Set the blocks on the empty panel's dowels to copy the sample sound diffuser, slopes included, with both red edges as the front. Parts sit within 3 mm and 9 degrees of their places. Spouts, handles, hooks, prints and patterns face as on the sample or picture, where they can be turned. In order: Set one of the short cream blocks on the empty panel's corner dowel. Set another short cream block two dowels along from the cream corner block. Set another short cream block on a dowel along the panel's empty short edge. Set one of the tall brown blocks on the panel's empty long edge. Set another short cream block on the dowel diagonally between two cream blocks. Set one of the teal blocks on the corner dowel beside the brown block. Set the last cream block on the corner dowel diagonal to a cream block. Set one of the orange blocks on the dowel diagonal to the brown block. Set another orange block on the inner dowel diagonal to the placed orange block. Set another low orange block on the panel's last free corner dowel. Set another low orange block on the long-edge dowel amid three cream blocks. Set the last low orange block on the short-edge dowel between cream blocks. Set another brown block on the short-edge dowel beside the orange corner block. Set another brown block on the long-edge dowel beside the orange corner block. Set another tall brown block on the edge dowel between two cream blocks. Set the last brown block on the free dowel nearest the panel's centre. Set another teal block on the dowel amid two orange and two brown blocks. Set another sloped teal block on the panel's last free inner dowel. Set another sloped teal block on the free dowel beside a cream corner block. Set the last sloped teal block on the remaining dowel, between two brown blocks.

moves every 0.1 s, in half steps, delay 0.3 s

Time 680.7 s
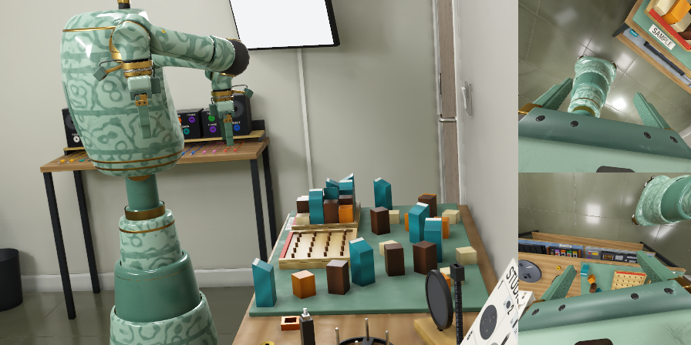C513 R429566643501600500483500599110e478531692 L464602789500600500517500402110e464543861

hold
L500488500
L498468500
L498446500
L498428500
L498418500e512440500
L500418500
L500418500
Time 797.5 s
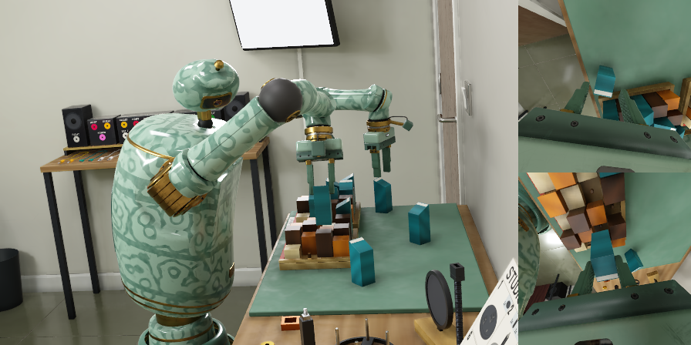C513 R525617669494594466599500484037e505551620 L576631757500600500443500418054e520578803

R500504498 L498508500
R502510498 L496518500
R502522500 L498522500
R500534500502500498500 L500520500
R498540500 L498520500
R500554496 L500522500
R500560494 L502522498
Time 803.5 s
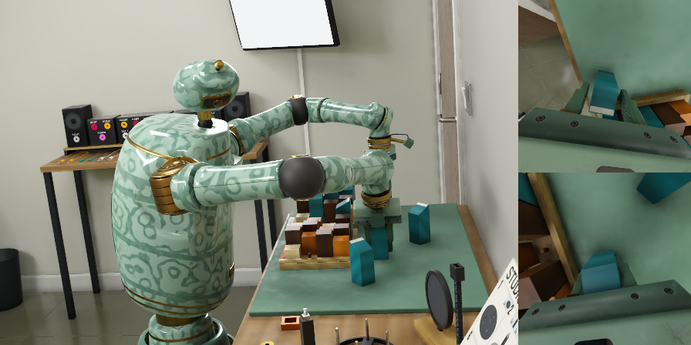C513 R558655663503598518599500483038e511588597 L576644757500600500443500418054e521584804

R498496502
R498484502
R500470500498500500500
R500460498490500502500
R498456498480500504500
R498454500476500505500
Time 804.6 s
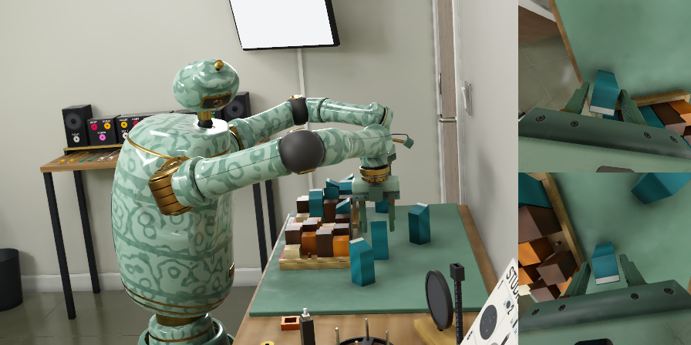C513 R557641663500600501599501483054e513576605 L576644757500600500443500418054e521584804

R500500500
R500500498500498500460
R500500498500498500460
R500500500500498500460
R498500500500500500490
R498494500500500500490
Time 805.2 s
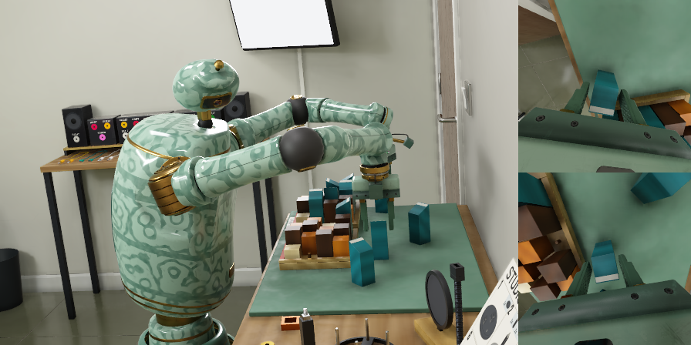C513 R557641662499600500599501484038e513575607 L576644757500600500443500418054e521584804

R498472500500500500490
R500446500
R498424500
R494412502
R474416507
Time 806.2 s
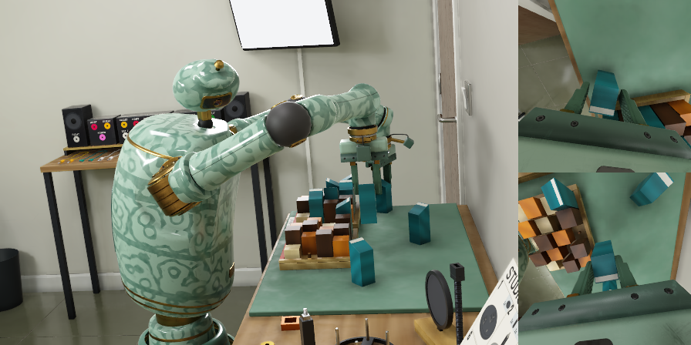C513 R550617664500600500599500484037e507562607 L576644757500600500443500418054e521584804

R426516518
R450522511
R474516505
R490504502502500500500
hold
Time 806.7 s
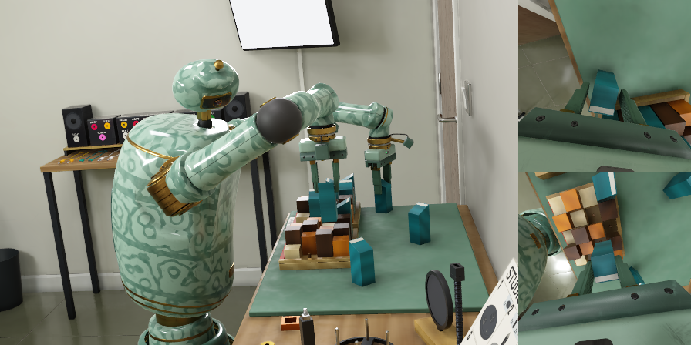C513 R527617669500600499599500484037e503559601 L576644757500600500443500418054e521584804

hold
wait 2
R500504498
R500506498
R500504498
hold
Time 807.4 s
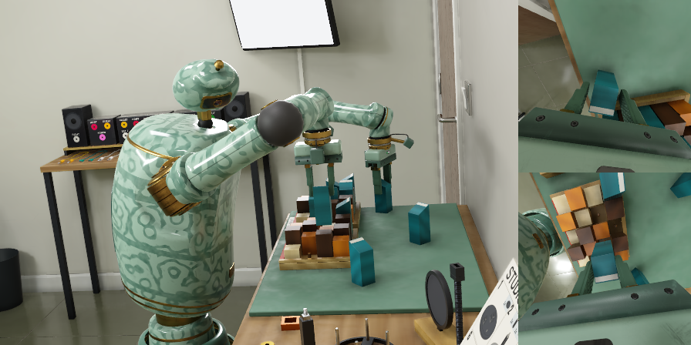C513 R525618669499600500599501484037e503560600 L576644757500600500443500418054e521584804

hold
R498502500
R498510500500498502500
R498522500
R498530502
R498534500
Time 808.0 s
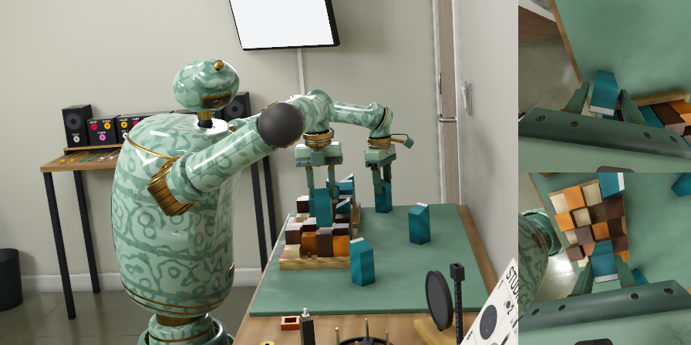C513 R525620669499600500599501484037e504561600 L576644757500600500443500418054e521584804

R498536500
R498536500
R498534500
R500526500
R498518500
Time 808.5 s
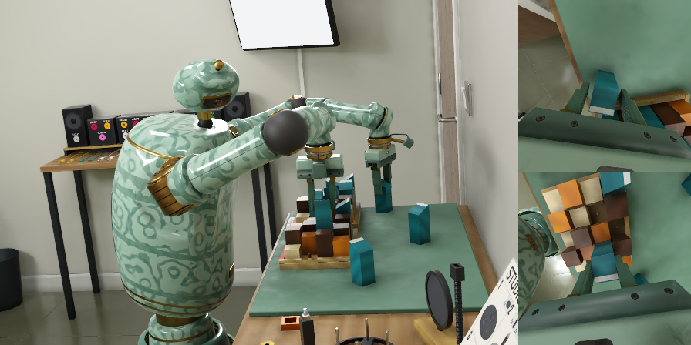C513 R525627669499600500599501484037e506565600 L576644757500600500443500418054e521584804

R498516500
R498520500
R498524500
R498526500
hold
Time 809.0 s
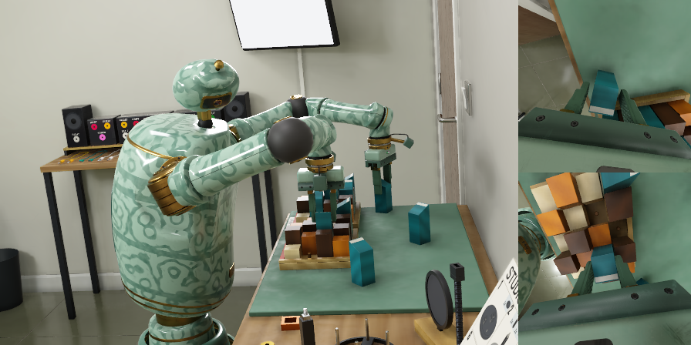C513 R525635669499600500599501484037e508569600 L576644757500600500443500418054e521584804

R496516498
hold
hold
R496518498
R498522498
hold
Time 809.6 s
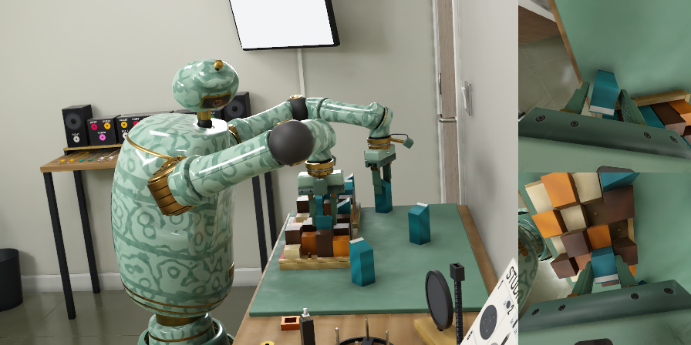C513 R525637669500600500599500484037e508570600 L576644757500600500443500418054e521584804

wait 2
R496510498
R496502498500500502517 L502498498500500500460
R496500498 L500496498500500500460
L498496500500500500462
hold
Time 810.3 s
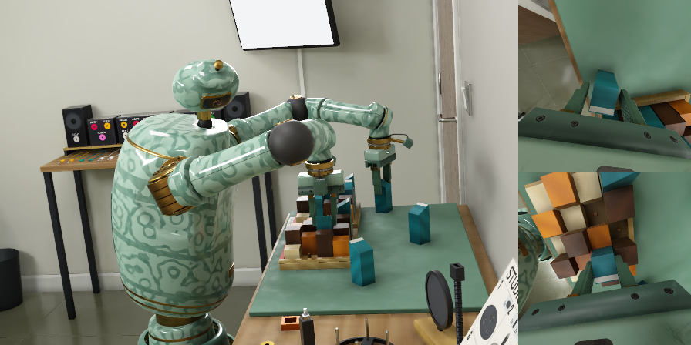C513 R525637669500600500599500484037e508570600 L576644757500600500443500418052e521584804

R500492500 L498496500
R500470500 L498474498500498500500
R500444498500498500500 L494446494500494500500
R500432492500492500500 L486424482500490500500
R506434478500484500500 L477416468500488500500
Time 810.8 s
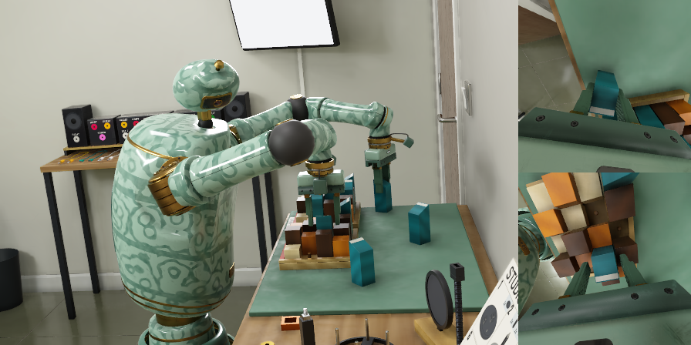C513 R525636669499600500599501484054e508570599 L576643757500600500443500418037e521584804

R517452450500476500500 L469418455500488500500
R526474423500468500500 L461424445500488500500
R530490411500464500500 L453436435500486502500
R530498407498462500500 L448446429500486502500
R532506409498462498500 L446458425500488500500
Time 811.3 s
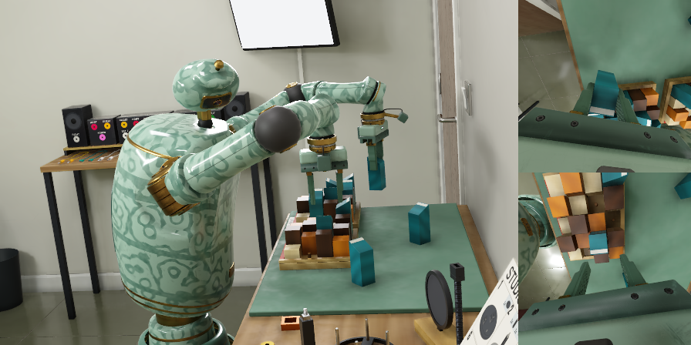C513 R528621661499600500600501499054e502562595 L570623749501600500451500413037e520574801

R532512409500462498500 L444466423500488500500
R530522411500462500500 L442474421500488502500
R528530419498464500500 L440482417498486502500
R519540444498472498500 L440490417498486500500
R509542468498480498500 L440496417498488500500
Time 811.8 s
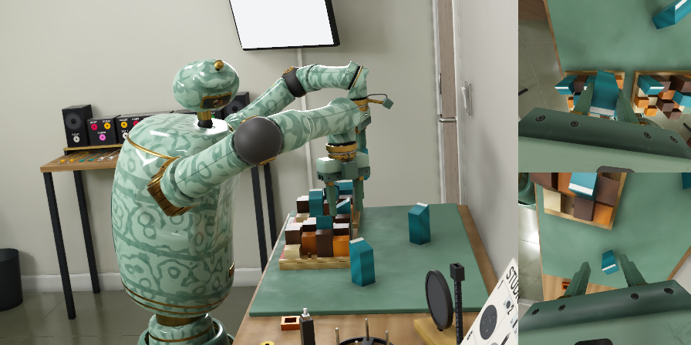C513 R537622636499600501594500534054e492564581 L556610728501600501463501407037e520561792

R502526486 L440498417500488500500
R500508498500498500500 L440500417500488500500
L440502417498488500500
L444506421498488500500e509490434
L457514439498490502500e513502448
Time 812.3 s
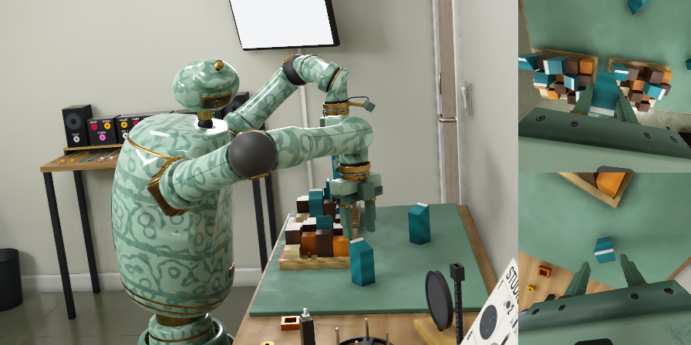C513 R541631625499600500586501551054e489569576 L542608708500600501474501404037e522550777

L471520459498494502500e509504464
L486514480
L494506494
hold
hold
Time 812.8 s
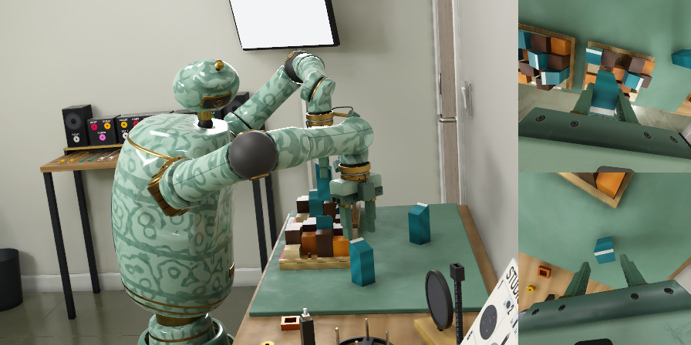C513 R541631625499600500586501551054e489569576 L529612689500600501484501401037e523547760

hold
hold
hold
L498498502
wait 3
L500502500500498498500
L500504500
hold
hold
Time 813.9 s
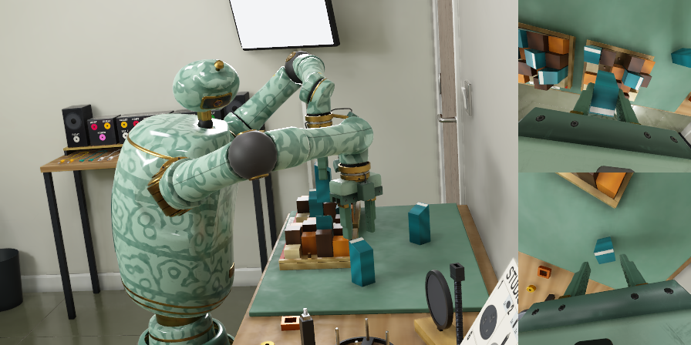C513 R541631625499600500586501551054e489570576 L529612689500600500483500401037e524547760

hold
R500506500500498500500 L500504500498500498500
R500514500 L500510500
R500518500 L498524500
R500518500 L498540500
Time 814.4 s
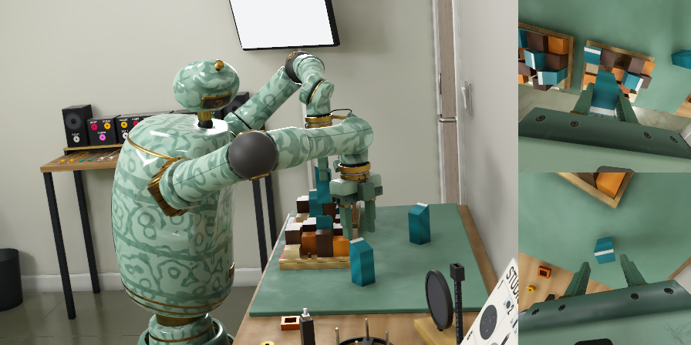C513 R541631625499600500586500551054e489570576 L529613689501600500484500401037e524547760

R500518502 L500546500
R498518502 L500546500
R498518500 L498546500
R498518498 L498546500
R500516500 L498548502
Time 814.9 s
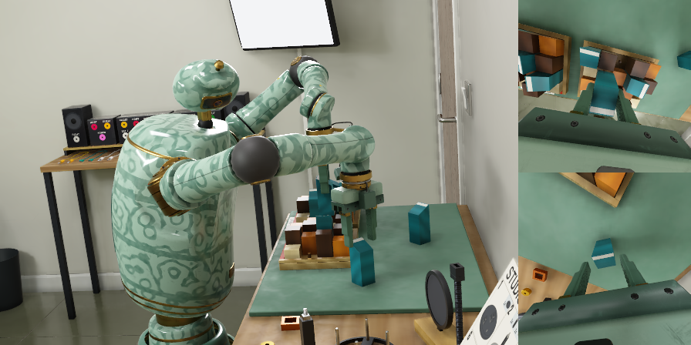C513 R542636625499600500586501552054e490572576 L529622689501600500484500401037e526551760

R500516500 L500544502
R498512500 L500530500
R498506500 L498520500
L498516500
L498518500
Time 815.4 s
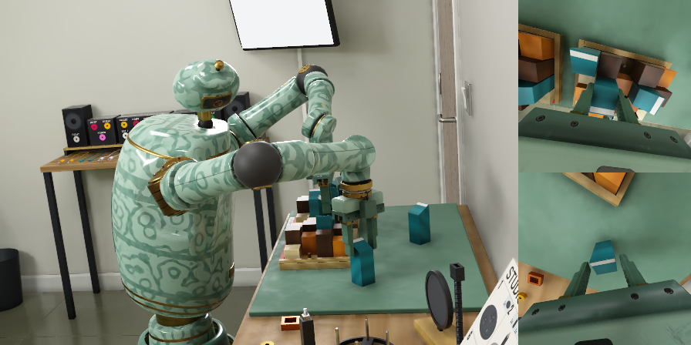C513 R542641625499600500586501552054e491574575 L529635689501600500484500401037e531557758

L500522500
L500524500
L500518500
L498514500
R500500500
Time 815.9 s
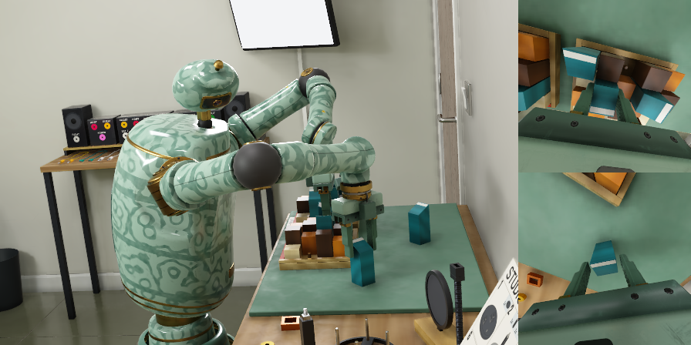C513 R541641625499600500586500552054e491575575 L529639689502600500484500401037e532560757

hold
L498512500
L498506500
R500498500500500498460 L498502500500500500517
R500498500500500498460 L498500500
R500498500500500500460
R500498500500500500490
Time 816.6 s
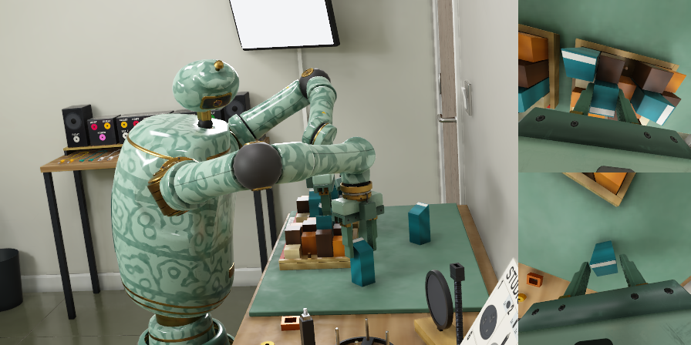C513 R542642625499600500586501552054e491575575 L529640689502600500484500401037e532560757

R498494500500500500490 L500494502
R498472502500506500490 L500472502
R496444504500514500500 L500446500
R490420510500522500500 L498428500
R486406516500528500500e486448514 L502424500500502500500
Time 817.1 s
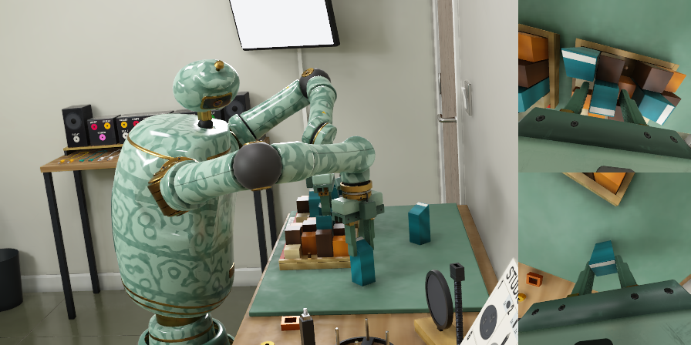C513 R542641625500600500586500551037e490575575 L529639689502600500484500401054e532560757

R479404528500530500500 L530444497500512500500
R471408539500530500500 L560474495502524502500
R461422551500532502500 L578492492502532502500
R453438563500532502500 L584496490500534500500
R444462575500530500500 L586496490500534500500
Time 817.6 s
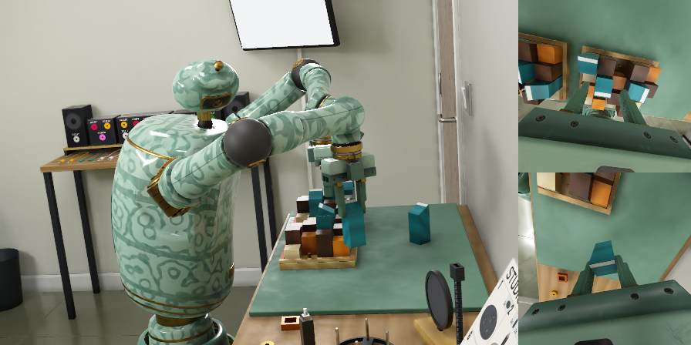C513 R538617630500600500596500530037e487564578 L534622688502600499478500402054e528553760

R438484581500530500500 L586498490500536498500
R438498581502530500500 L586502490500536498500
R440506579502530500500 L586504492502534498500
R449516563502524502500 L586508490500534498500
R467522543502516502500 L586514490500534498500
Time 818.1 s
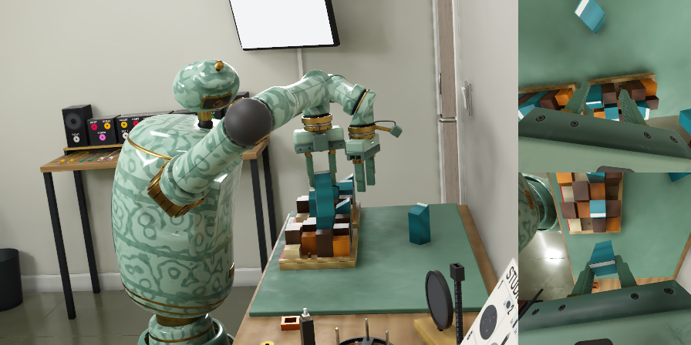C513 R525606647500600499600500503037e488555585 L555621686500600500450500413054e534563756

R484516522 L584520490502534498500
R494506508502502500500 L576528490502532498500
L554536493500526498500
L530538497500518498500
L514524500500510498500
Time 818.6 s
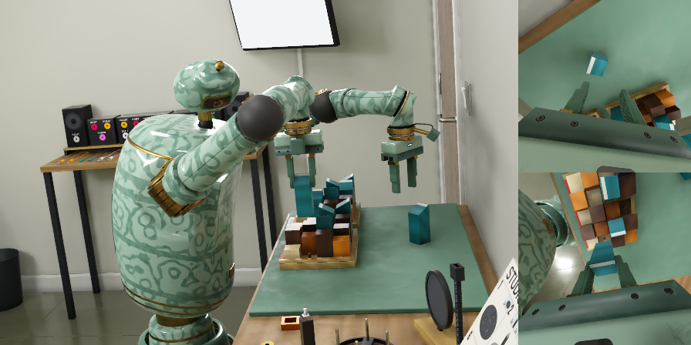C513 R514610661500600499599500484037e494555591 L581625684499600500423500436054e538574744

hold
hold
hold
hold
hold
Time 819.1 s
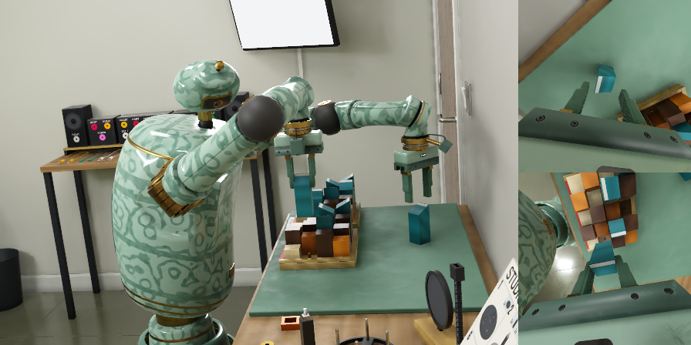C513 R514610661500600500599500484037e494555591 L587631684500600500416500445054e539582737

hold
hold
R500500502
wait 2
R498498500
R498500500
R498502498
R498504496
R498502498
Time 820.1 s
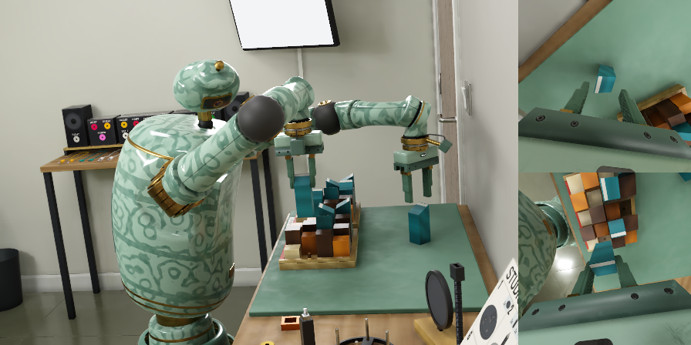C513 R514610661500600500599500484037e494555591 L587631684500600500416500445054e539582737

hold
hold
R498504500500502502500 L498506500500502500500
R498510500 L498514498500504500500
R498524502 L498518498
R498540502 L498516500
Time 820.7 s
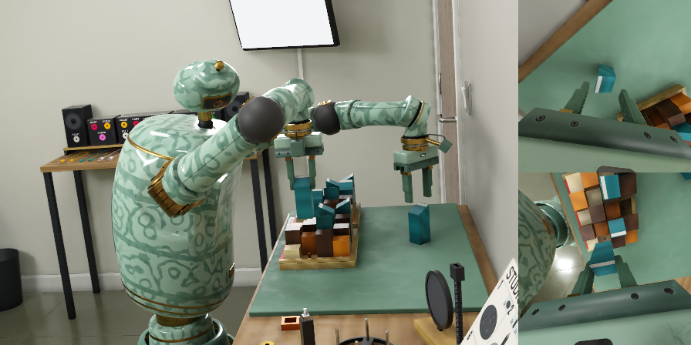C513 R514611661500600500599500484037e494556591 L587631684500600500416500445054e539582737

R498546500 L500516500
R498546500 L500516500
R498546500 L498516500
R498546500 L498516502
R498546500e512520502 L498516502
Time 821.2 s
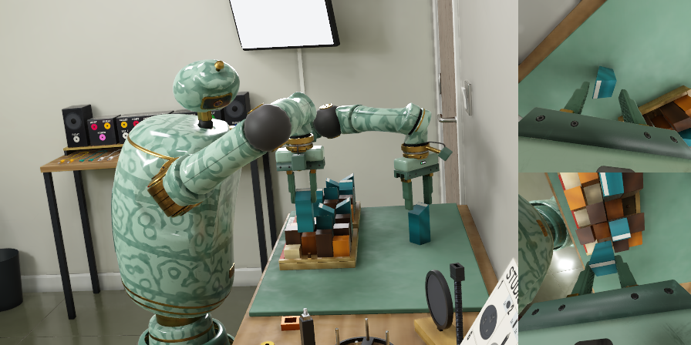C513 R514620661499600500599501483037e497560590 L587636683500600500415500447054e539584738

R498544500e510516502 L498516500
R500532500 L498512500
R500520500 L500506500
R498516500 L500502500
R496518500
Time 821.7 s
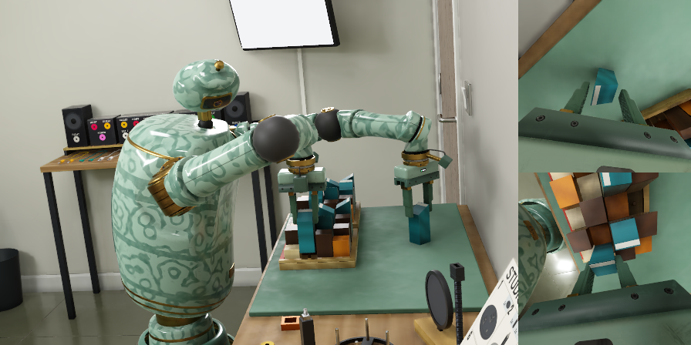C513 R514633661499600500599501483037e500566590 L587641683500600500415500447054e540587739

R498522500500498502500
R498524500
R496520500
hold
hold
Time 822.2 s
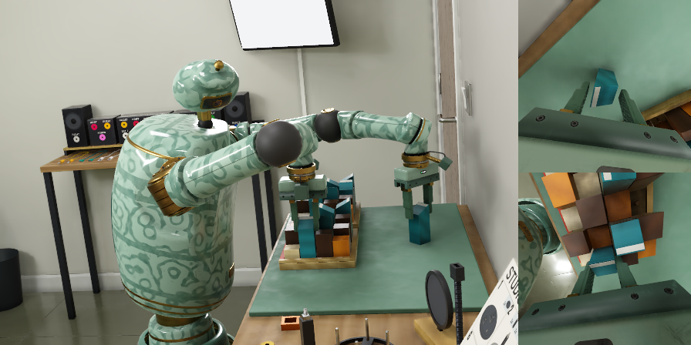C513 R514637661499600500599501484037e502568590 L587642683500600500415500447054e540588738

R496508498 L500498500500502500500
R496502498498500502517 L498498500500502500460
R496500500 L498498500500500498460
L498496500500500498462
hold
hold
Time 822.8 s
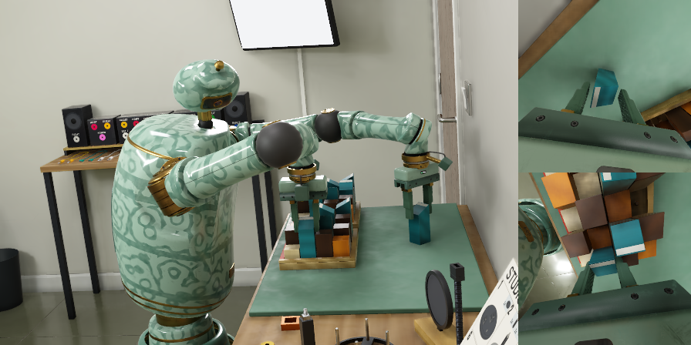C513 R514637661499600501599501483037e502569590 L587642683500600500415500448038e540588739

hold
hold
R500498500 L500500500
R500494500 L500494500
R498470498 L496470500500492500500
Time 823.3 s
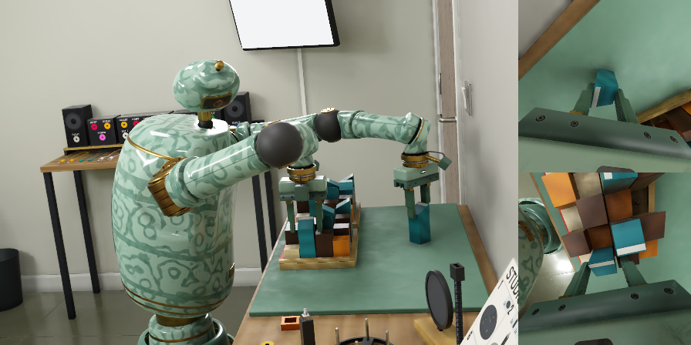C513 R513637661498600500599502483054e502569590 L586642683501600500415501448037e540587739

R496444494500500498500 L492440500500482500500
R492422484 L484414498500474500500
R489410472 L474402497500466500500
R483412454 L458402495500464500500
R475426439 L442408495500464500500e478428518
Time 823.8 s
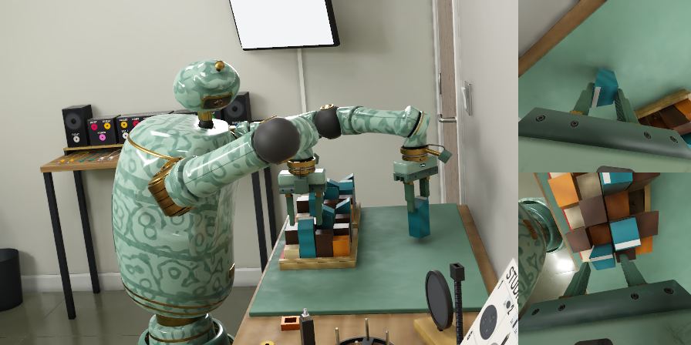C513 R514633660498600500599502484054e500565590 L586638683501600500417501444037e539584739

R468454421 L424422494500462502500
R466482413 L410440492500462502500
R472510429498500500500 L400468488500462502500
R483524452 L394488488500462502500
R490520478 L392500492500462502500e470450519
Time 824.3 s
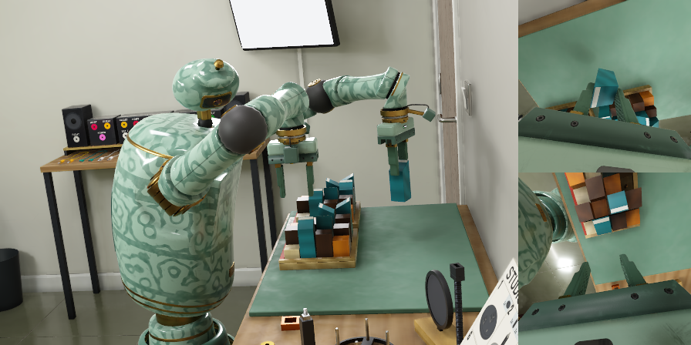C513 R508611646499600501599501484054e483558578 L573610682501600500442501418037e534565742

R496506494 L394508492498464502500e468452515
L416516492498472502500e478468506
L442520493500480502500e488484500
L468514497500488502500
hold
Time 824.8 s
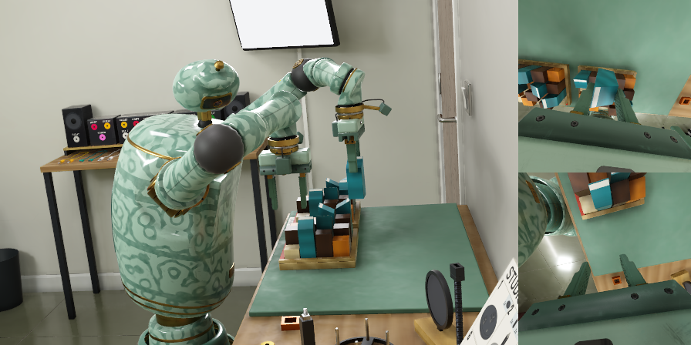C513 R504614634499600500599501483054e474564569 L545607678501600501475501403037e527551748

hold
hold
L498504500
L498512500500502498500
L498526500
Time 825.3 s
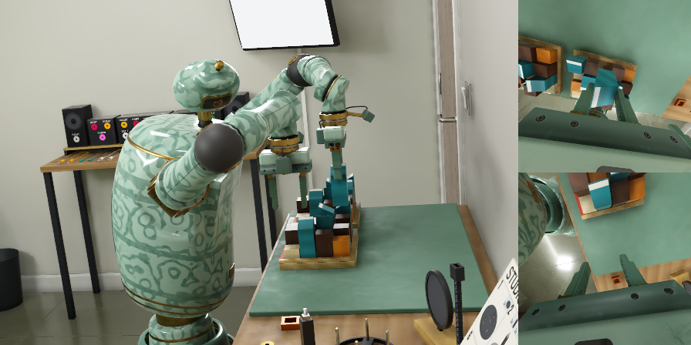C513 R505614635499600500599501483054e474563569 L537610677500600500484500401037e525548748

L498540500
L500548500
L500548500
L498548502
L498548502
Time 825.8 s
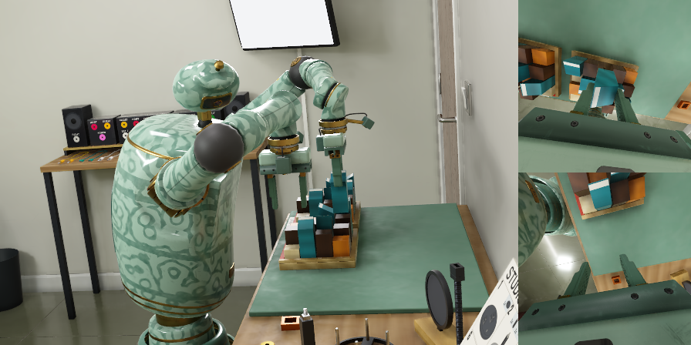C513 R504614635499600500599501483054e474563569 L537616677501600501484501401037e527551748

L500548500
L500546500
L498532500
L498520500
L498516500
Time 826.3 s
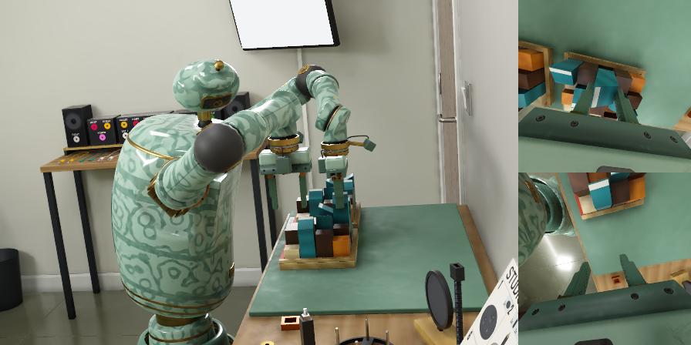C513 R505614635499600500599501483054e474563569 L537630677501600501483501401037e531557747

L500518500
L500522500
L500524500
L500518502
L498514502
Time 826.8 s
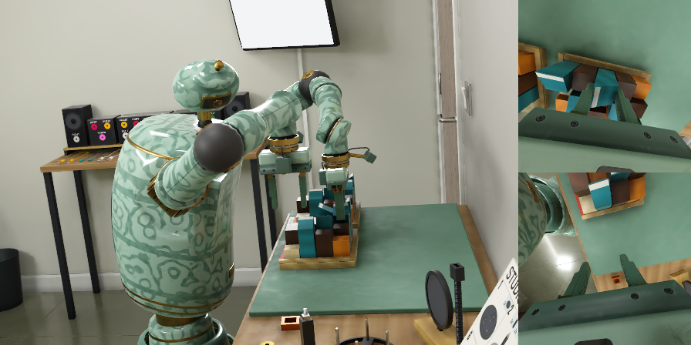C513 R504614635499600500599500483054e474563569 L537636677501600501483501401037e533561746

hold
hold
L498506500
L498500500502500502517
hold
hold
